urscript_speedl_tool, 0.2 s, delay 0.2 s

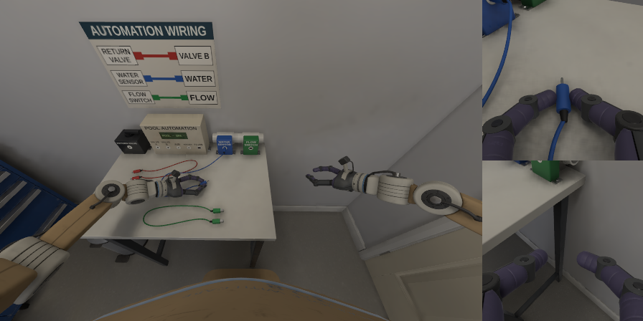R 278 500 372, -53 56 64, 77 0 64, 28, tips 0 -23 146, 0 22 146. L -168 580 379, 76 47 45, 51 0 -86, 11, tips 0 14 147, 0 -13 147. Base. Head 0 49. Camera 591, 0 75 66, 100 0 0

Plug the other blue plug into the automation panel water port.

speedl(in_tool([0.000, 0.002, 0.002, 0.00, 0.00, 0.00]), a=5) # right
rq_move(198) # right
set_thumb([0.000, 0.000, 0.000]) # right
set_index([0.000, 0.000, 0.000]) # right
speedl(in_tool([0.098, -0.002, -0.032, 0.07, -0.02, -0.03]), a=5) # left
rq_move(255) # left
set_thumb([0.000, -0.036, -0.026]) # left
set_index([0.000, 0.048, -0.043]) # left
set_base([0.000, 0.000, 0.00])
set_head([0.00, 0.00])
